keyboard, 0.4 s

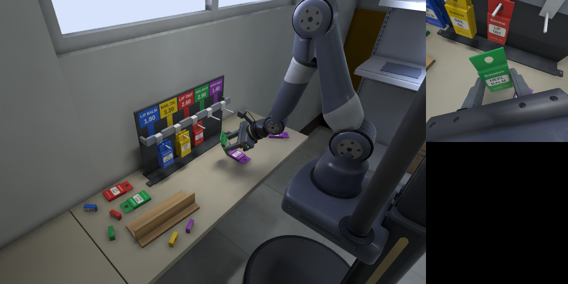R 73 610 821, -67 66 34, 18 -29 94, 49. Base. Camera 737, 1 59 80, 100 -2 0

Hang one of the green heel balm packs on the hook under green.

> a2 r12 w53 k6 e23 j19 x4
